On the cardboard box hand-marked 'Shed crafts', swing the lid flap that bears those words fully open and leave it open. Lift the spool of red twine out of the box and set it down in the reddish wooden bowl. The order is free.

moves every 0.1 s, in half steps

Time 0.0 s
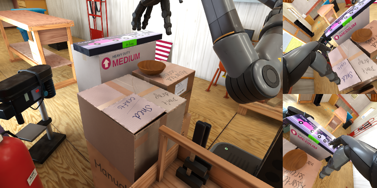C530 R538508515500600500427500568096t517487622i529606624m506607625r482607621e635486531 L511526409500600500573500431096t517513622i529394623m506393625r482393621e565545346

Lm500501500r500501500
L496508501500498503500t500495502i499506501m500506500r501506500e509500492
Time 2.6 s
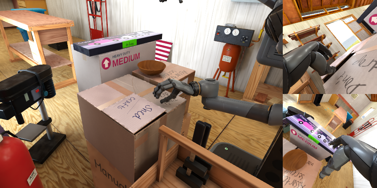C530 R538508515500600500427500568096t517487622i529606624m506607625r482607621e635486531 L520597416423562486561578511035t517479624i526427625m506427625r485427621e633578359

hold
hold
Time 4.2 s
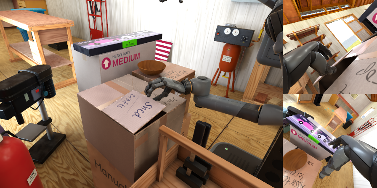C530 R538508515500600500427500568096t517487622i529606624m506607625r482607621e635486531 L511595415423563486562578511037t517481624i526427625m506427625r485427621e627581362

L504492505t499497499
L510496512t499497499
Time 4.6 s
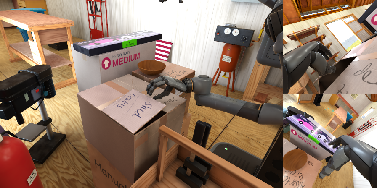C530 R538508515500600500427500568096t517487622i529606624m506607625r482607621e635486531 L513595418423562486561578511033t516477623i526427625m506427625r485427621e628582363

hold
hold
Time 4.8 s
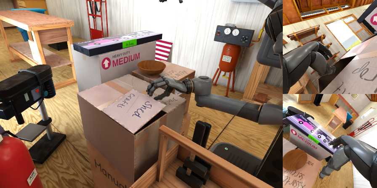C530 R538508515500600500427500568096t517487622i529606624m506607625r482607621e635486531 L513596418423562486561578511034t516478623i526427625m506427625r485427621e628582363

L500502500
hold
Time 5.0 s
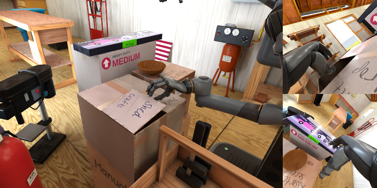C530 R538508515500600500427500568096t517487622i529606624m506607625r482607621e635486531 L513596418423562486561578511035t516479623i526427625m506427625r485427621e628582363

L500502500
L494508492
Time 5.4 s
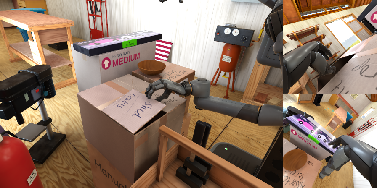C530 R538508515500600500427500568096t517487622i529606624m506607625r482607621e635486531 L511598416423562486561578511035t516479623i526427625m506427625r485427621e627582363

L475514492
L474506494500502500500
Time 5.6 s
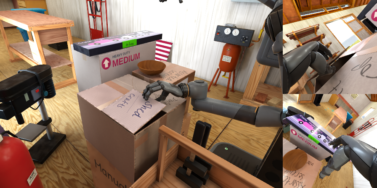C530 R538508515500600500427500568096t517487622i529606624m506607625r482607621e635486531 L508600415423562486561578511035t516479623i526427625m506427625r485427621e625582363

L476498494
L484482493
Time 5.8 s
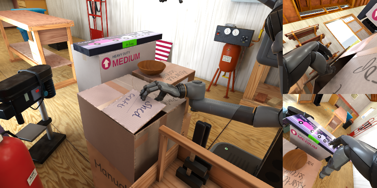C530 R538508515500600500427500568096t517487622i529606624m506607625r482607621e635486531 L505599415423562486561578511035t516479623i526427625m506427625r485427621e623582363

L491466492
L489454491
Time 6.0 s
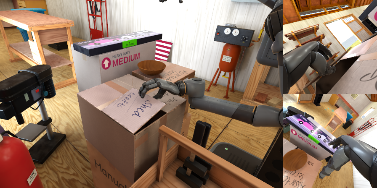C530 R538508515500600500427500568096t517487622i529606624m506607625r482607621e635486531 L505595414423563487562578511035t517479623i526427625m506427625r485427621e623582362

L484448485
L478438477
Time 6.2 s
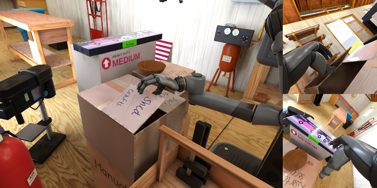C530 R538508515500600500427500568096t517487622i529606624m506607625r482607621e635486531 L503589412423563487562578511035t517479623i526427625m506427625r485427621e623582362

L471432469e481498490
L463428463e473496486
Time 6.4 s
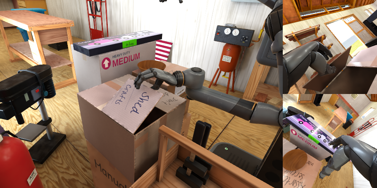C530 R538508515500600500427500568096t517487622i529606624m506607625r482607621e635486531 L499581408423563487562578510035t517479623i526427625m506427625r485427621e621582361

L458428457t501500501e466496484
L453432451500500500500e459492480
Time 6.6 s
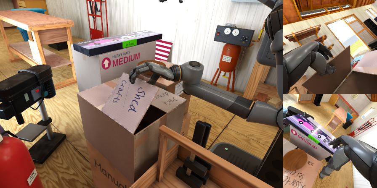C530 R538508515500600500427500568096t517487622i529606624m506607625r482607621e635486531 L494573403423563487562578510036t517480624i526427625m506427625r485427621e617582360

L446440446500500497500e452486475
L441450440500502494500t500499500e450480469
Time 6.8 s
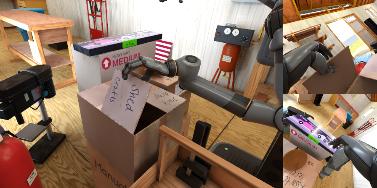C530 R538508515500600500427500568096t517487622i529606624m506607625r482607621e635486531 L488567397424564488563577510036t517480624i526427625m506427625r485427621e612580357

L437462435501502492500e449474465
L433474434502502490500e448468463
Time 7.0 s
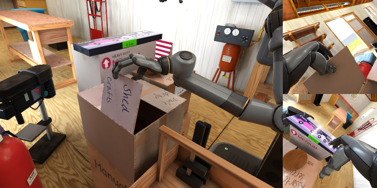C530 R538508515500600500427500568096t517487622i529606624m506607625r482607621e635486531 L481563390427567489566574510036t517479624i526427625m506427625r485427621e606577353

L432486432502504487500e450462463
L430500431503504485500e453460464
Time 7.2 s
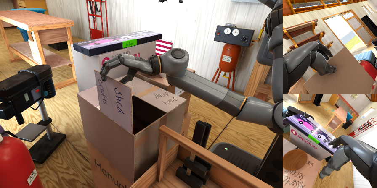C530 R538508515500600500427500568096t517487622i529606624m506607625r482607621e635486531 L473562383430571491570570509035t517479624i526427625m506427625r485427621e601573348

L432510432503504485500e454458468
L433522434503502485500e457458474
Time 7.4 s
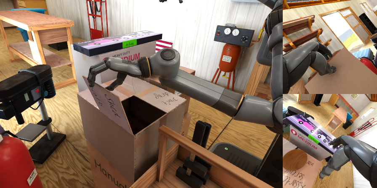C530 R538508515500600500427500568096t517487622i529606624m506607625r482607621e635486531 L465564376434575493575566508035t517479624i526427625m506427625r485427621e596568345

L436534437501502483500
L441546440501504483500
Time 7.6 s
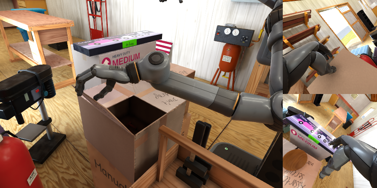C530 R538508515500600500427500568096t517487622i529606624m506607625r482607621e635486531 L458568369440579494579561508035t517479624i526427625m506427625r485427621e591564342

L447552448501504483500
L457554458501502483500
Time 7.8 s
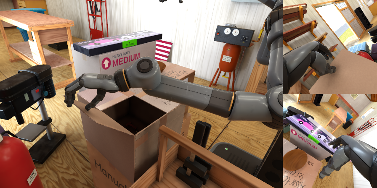C530 R538508515500600501427500568096t517487622i529606624m506607625r482607621e635486531 L453574364445583495583556507035t517479624i526427625m506427625r485427621e586560341

L466554466501502483500
L472550474501502486500
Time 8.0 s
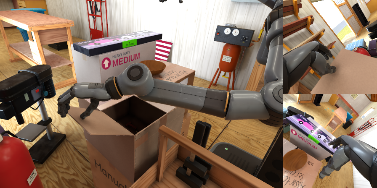C530 R538508515500600500427500568096t517487622i529606624m506607625r482607621e636486531 L449580360450586496586550506035t517479624i526427625m506427625r485427621e582557341

L478542477501500489500
L484538482501500489500
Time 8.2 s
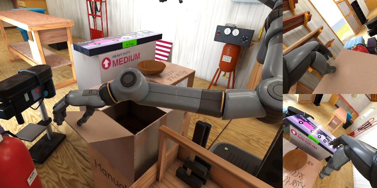C530 R538508515500600500427500568096t517487622i529606624m506607625r482607621e636486531 L447584358454589497588546506035t517479624i526427625m506427625r485427621e579555341

L488532489499502490500
L489528491499502493500
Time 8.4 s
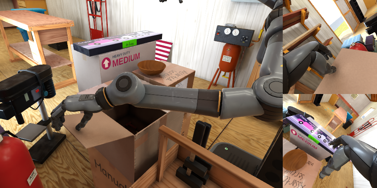C530 R538508515500600500427500568096t517487622i529606624m506607625r482607621e635486531 L446588357457590497590543505035t517479624i526427625m506427625r485427621e577554342

L491524492500500494500
L496512495
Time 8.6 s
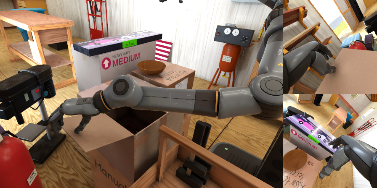C530 R538508515500600500427500568096t517487622i529606624m506607625r482607621e635486531 L445590357458591497591542506035t517479624i526427625m506427625r485427621e576553342

L500506497
hold
hold
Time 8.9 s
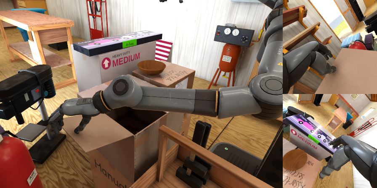C530 R538508516500600500427500568096t517487622i529606624m506607625r482607621e635486531 L445590356459591497591542506034t517478624i526427625m506427625r485427621e575553342

L505500506499506496500t499504500i500498500m500498500r500498500
L513496512499512493500t499510499i501492500m500492500r499492500
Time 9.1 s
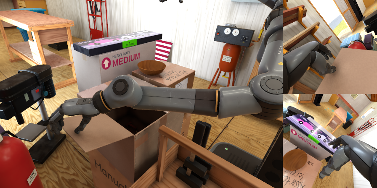C530 R538508515500600500427500568096t517487622i529606624m506607625r482607621e635486531 L445590357460592498591540504035t517478624i526427625m506427625r485427621e575552342

L522488520498518488500t499516499i501487500m500487500r499488500e502444469
L530482529497522487500t500517500i502484500m500484500r499486500e501424465
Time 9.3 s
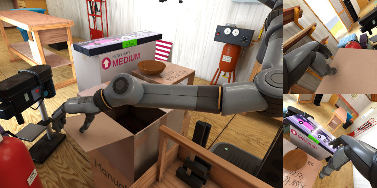C530 R538508515500600500427500568096t517487622i529606624m506607625r482607621e635486531 L448589359463593500593537498050t516487623i527420625m506420625r484420621e576546338

L535480535497526484500t500517500i502483500m500483500r499484500e500412469
L537480537497528481500t501513501i501485500m500484500r499486500
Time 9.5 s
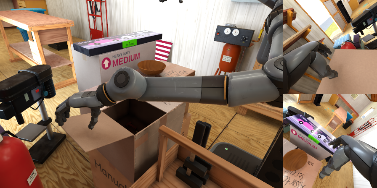C530 R538508515500600500427500568096t517487622i529606624m506607625r482607621e635486531 L452587363469595501594531488072t516497624i528409625m506410625r484411621e576537335

L537484540496528480500t500510500i501491500r499489500
L537488540496528480500i500496500r499494500
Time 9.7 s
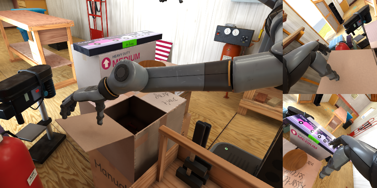C530 R538508515500600500427500568096t517487622i529606624m506607625r482607621e635486531 L456586367476597503594524477088t517505624i528401625m506401625r483402621e575527333

L537492540497528481500
L538496541497528481500
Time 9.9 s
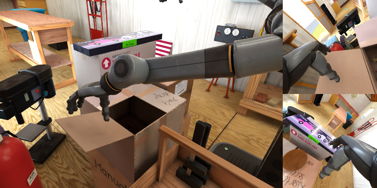C530 R538508515500600500427500568096t517487622i529606624m506607625r482607621e635486531 L461585372483599504593517467091t516507624i528400625m506399625r483400621e574519333

L537500540496528480500
L537502540497530479500
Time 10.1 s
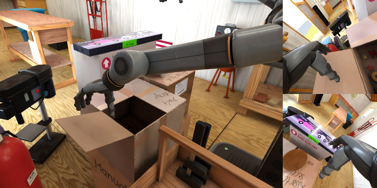C530 R538508515500600500427500568096t517487622i529606624m506607625r482607621e635486531 L465585376491600503589509456091t516507624i528400625m506399625r483400621e572515334

L538504541497530479500
L538506541496528480500
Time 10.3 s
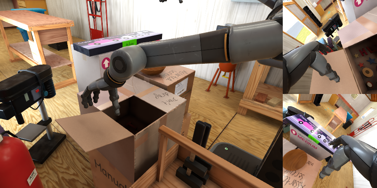C530 R538508515500600501427500568096t517487622i529606624m506607625r482607621e635486531 L470586381499600503584502446091t516507624i528400625m506399625r483400621e571515335

L538506541497528481500
L537508540497528481500
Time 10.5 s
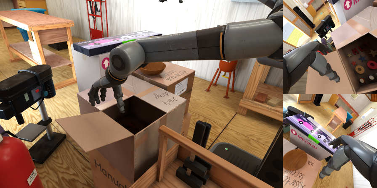C530 R538508515500600501427500568096t517487622i529606624m506607625r482607621e635486531 L475587385506600501578496437091t516507624i528400625m506399625r483400621e570515336

L537510540496528480500
L538510541496528480500
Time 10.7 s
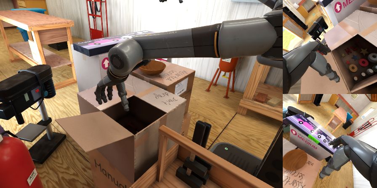C530 R538508515500600501427500568096t517487622i529606624m506607625r482607621e635486531 L479588389514599498570489429091t516507624i528400625m506399625r483400621e567515338

L538510541496528480500
L538510541497528481500
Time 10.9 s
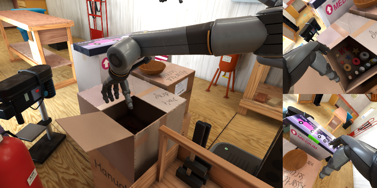C530 R538508515500600501427500568096t517487622i529606624m506607625r482607621e635486531 L484589394521598494560483422091t516507624i528400625m506399625r483400621e564515340

L538510541497528481500
L538512541497528481500
